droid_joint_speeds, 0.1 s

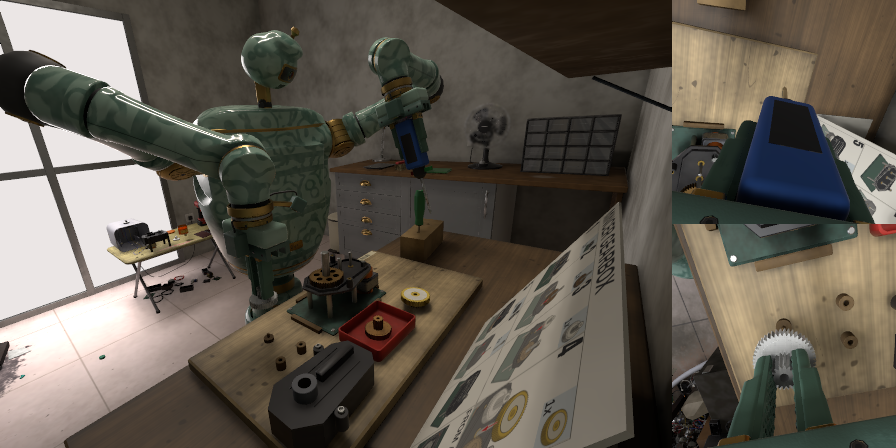R joints 131 43 -132 115 127 -76 159, 440 -225 129, -1 0 -100, 98 21 -1, 14. L joints 132 44 -93 119 142 -117 35, 433 180 321, 30 6 -95, 93 19 30, 42. Torso joints 312. Base. Camera 893 -402 390, -76 57 -31, 62 79 -6

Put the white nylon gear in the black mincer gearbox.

[0.35, -0.22, 0.15, -0.06, 0.56, -0.27, 0.11, 1.00, -0.01, 0.01, 0.00, 0.00, 0.00, 0.00, -0.01, 0.71, 0.000, 0.000, 0.000, 0.00]
